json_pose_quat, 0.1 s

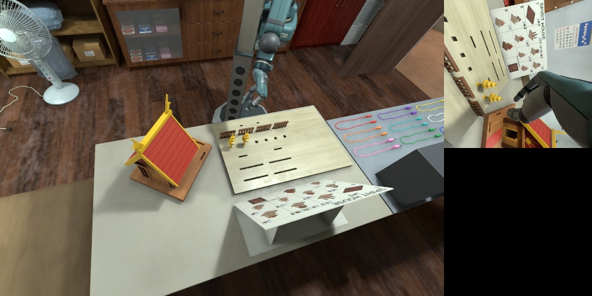R -33 -645 1010, -50 -30 -81, 51 -86 0, 10, tips 15 29 124, 15 64 126, 7 44 74. Base. Camera -57 -1250 1588, -4 55 -84, 98 20 8
{"arm": {"position": [-0.033, -0.645, 1.010], "rotation": [0.082, 0.918, 0.252, -0.294], "gripper": 0.010, "thumb": [0.015, 0.029, 0.124], "index": [0.015, 0.064, 0.126], "middle": [0.007, 0.044, 0.074]}, "base": [0.000, 0.000, 0.000]}

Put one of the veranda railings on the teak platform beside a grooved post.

{"arm": {"position": [-0.034, -0.645, 1.010], "gripper": 0.009, "middle": [0.006, 0.043, 0.074]}, "base": [0.030, 0.000, -0.032]}
